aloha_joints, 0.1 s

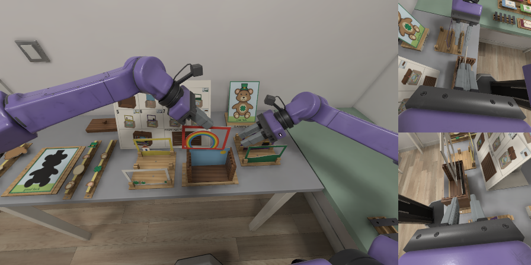R joints 132 79 50 111 122 73 -87, 464 -226 165, 9 77 -63, 99 -11 0, 28. L joints 117 26 83 93 121 66 -56, 461 -90 259, -8 -69 -72, -99 11 1, 1. Torso joints 693. Base. Camera 131 -14 561, 70 -11 -71, -15 -99 0
[2.034, 0.455, 1.441, 1.616, 2.119, 1.156, -0.974, 0.01, 2.312, 1.376, 0.877, 1.944, 2.137, 1.280, -1.512, 0.30, 0.693, 0.000, 0.000, 0.000]

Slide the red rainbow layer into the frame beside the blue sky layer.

[2.039, 0.396, 1.442, 1.594, 2.108, 1.122, -0.921, 0.00, 2.348, 1.482, 0.856, 1.838, 2.015, 1.512, -1.690, 0.30, 0.693, 0.000, 0.000, 0.000]
